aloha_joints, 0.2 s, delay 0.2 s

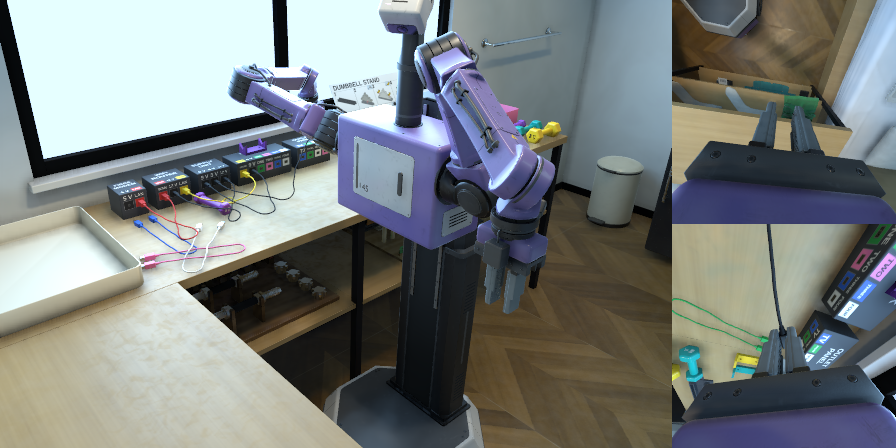R joints 126 54 -115 105 98 -81 8, -162 -650 163, -18 -12 -98, 54 -84 0, 11. L joints 160 -14 -57 114 49 -81 -42, 330 486 277, 0 0 -100, 0 100 0, 24. Torso joints 683. Base. Camera 1034 918 801, -57 -69 -45, -77 64 0
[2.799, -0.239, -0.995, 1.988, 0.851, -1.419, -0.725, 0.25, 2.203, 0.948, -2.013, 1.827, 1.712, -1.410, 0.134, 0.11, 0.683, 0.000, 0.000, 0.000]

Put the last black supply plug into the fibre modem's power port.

[2.798, -0.238, -0.994, 1.986, 0.852, -1.420, -0.723, 0.25, 2.246, 0.825, -2.234, 1.770, 1.672, -1.673, 0.270, 0.00, 0.682, 0.000, 0.000, 0.000]
